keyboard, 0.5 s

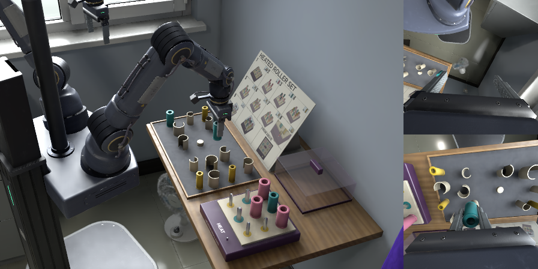R 76 1003 1356, 0 100 1, -35 0 94, 30. L -369 791 1654, 0 100 0, -62 0 78, 110. Base. Camera 1161, 1 60 80, 100 -2 0

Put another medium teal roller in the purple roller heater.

R> d44 r11 s110 x10
